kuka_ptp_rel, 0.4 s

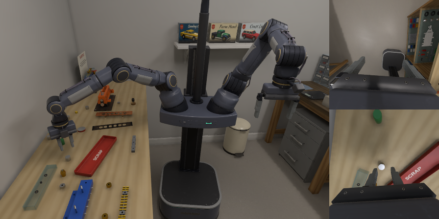R joints 32 55 -40 48 21 68 82, 448 -654 77, 0 0 -100, -64 77 0, 38. L joints -7 22 0 78 -20 83 10, 495 237 321, 0 0 -100, 0 -100 0, 110. Torso joints 574. Base. Camera 1193 -133 697, -88 -6 -47, -7 100 1

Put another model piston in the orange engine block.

R: PTP_REL {A1 0.21, A2 1.15, A3 0.15, A4 -2.17, A5 0.09, A6 0.94, A7 0.90}
